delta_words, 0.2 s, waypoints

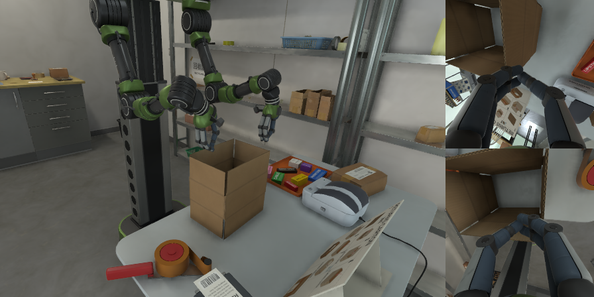R -31 336 819, 16 97 16, -64 23 -73, 0, tips 0 -4 145, 12 4 147, -12 6 146. L 193 358 983, -19 91 -38, 65 41 64, 0, tips 0 5 145, 12 -3 146, -12 -4 147. Base. Camera 666, 1 39 92, 100 -4 0

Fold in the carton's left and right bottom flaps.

R away 4 tipaway 1 cw 1t500501499i500498499m500500500 L right 0t500500499i500501499m500501499 B500500500
